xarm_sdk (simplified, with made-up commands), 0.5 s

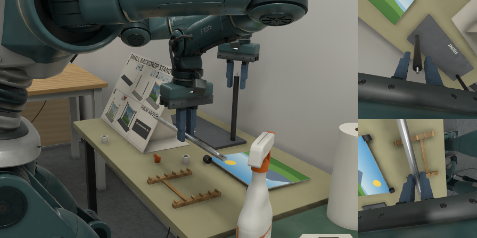R 301 -157 137, 0 0 -100, -100 1 0, 12. L 586 30 186, 0 1 -100, -50 86 1, 29. Base. Camera -161 -911 465, 48 82 -31, 86 -50 2
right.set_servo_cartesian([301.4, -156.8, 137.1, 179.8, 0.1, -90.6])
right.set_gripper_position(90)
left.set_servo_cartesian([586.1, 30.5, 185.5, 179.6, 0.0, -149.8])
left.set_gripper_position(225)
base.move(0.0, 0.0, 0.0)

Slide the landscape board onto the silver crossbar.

right.set_servo_cartesian([301.4, -156.7, 137.7, 179.8, 0.1, -90.6])
right.set_gripper_position(0)
left.set_servo_cartesian([586.0, 30.4, 185.3, 179.5, -0.3, -144.7])
left.set_gripper_position(63)
base.move(-0.2, 0.0, 0.0)
